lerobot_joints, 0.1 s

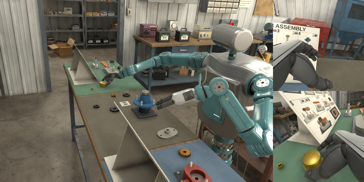R joints 74 68 -79 71 24 -38 141, 649 -608 26, 77 11 -63, 14 -99 0, 43, tips 16 7 124, 15 86 126, 7 43 74. L joints 61 43 -21 118 57 -80 80, 563 176 234, 23 -73 -64, -96 -29 0, 70, tips 15 -4 125, 21 -90 126, 4 -90 125. Torso joints 259. Base. Camera 1004 925 657, -34 -85 -40, -94 35 6
{"right_j1.pos": 73.5, "right_j2.pos": 67.9, "right_j3.pos": -79.4, "right_j4.pos": 70.5, "right_j5.pos": 24.3, "right_j6.pos": -37.8, "right_j7.pos": 140.8, "right_grip.pos": 45, "right_thumb_x.pos": 15.5, "right_thumb_y.pos": 7.0, "right_thumb_z.pos": 124.5, "right_index_x.pos": 15.3, "right_index_y.pos": 86.1, "right_index_z.pos": 125.6, "right_middle_x.pos": 6.5, "right_middle_y.pos": 43.4, "right_middle_z.pos": 73.9, "left_j1.pos": 60.7, "left_j2.pos": 43.1, "left_j3.pos": -21.5, "left_j4.pos": 118.0, "left_j5.pos": 57.2, "left_j6.pos": -79.6, "left_j7.pos": 80.3, "left_grip.pos": 73, "left_thumb_x.pos": 15.0, "left_thumb_y.pos": -4.5, "left_thumb_z.pos": 124.7, "left_index_x.pos": 21.2, "left_index_y.pos": -89.8, "left_index_z.pos": 125.8, "left_middle_x.pos": 4.2, "left_middle_y.pos": -89.9, "left_middle_z.pos": 125.4, "t1.pos": 259.3, "forward.pos": 0.0, "left.pos": 0.0, "turn_left.pos": 0.0}

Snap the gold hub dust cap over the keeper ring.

{"right_j1.pos": 73.3, "right_j2.pos": 65.8, "right_j3.pos": -79.2, "right_j4.pos": 67.8, "right_j5.pos": 23.8, "right_j6.pos": -37.2, "right_j7.pos": 140.8, "right_grip.pos": 45, "right_thumb_x.pos": 15.7, "right_thumb_y.pos": 7.5, "right_thumb_z.pos": 124.5, "right_index_x.pos": 15.3, "right_index_y.pos": 86.3, "right_index_z.pos": 125.6, "right_middle_x.pos": 6.5, "right_middle_y.pos": 43.4, "right_middle_z.pos": 74.0, "left_j1.pos": 60.7, "left_j2.pos": 43.1, "left_j3.pos": -21.4, "left_j4.pos": 118.0, "left_j5.pos": 57.2, "left_j6.pos": -79.5, "left_j7.pos": 80.3, "left_grip.pos": 74, "left_thumb_x.pos": 15.1, "left_thumb_y.pos": -4.1, "left_thumb_z.pos": 124.7, "left_index_x.pos": 21.1, "left_index_y.pos": -90.0, "left_index_z.pos": 125.8, "left_middle_x.pos": 4.2, "left_middle_y.pos": -90.0, "left_middle_z.pos": 125.3, "t1.pos": 259.4, "forward.pos": 0.2, "left.pos": 0.1, "turn_left.pos": 0.0}
